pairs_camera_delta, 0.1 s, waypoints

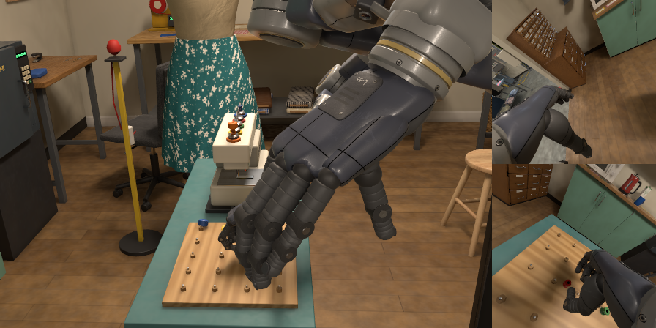R -1 199 1107, 4 96 27, -100 3 4, 19, tips 17 23 107, 17 70 107, 6 44 74, -10 40 66, -21 39 60. L 59 61 391, 4 92 39, 95 -16 27, 96, tips 15 12 123, 21 -106 124, 4 -106 125, -13 -107 122, -28 -104 102. Base. Camera 661, -4 -92 -39

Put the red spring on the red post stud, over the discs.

R: position x=+1 y=+17 z=+5 rotation rx=+0.0 ry=+0.0 rz=+0.0 grip=+1 thumb thumb_x=+1 thumb_y=+0 thumb_z=+0 index index_x=+0 index_y=+0 index_z=+0 middle middle_x=+0 middle_y=+0 middle_z=+0 ring ring_x=+0 ring_y=+0 ring_z=+0 little little_x=+0 little_y=+0 little_z=+0 | L: position x=+0 y=-1 z=+1 | base forward=+0 left=+0 turn_left=+0.0
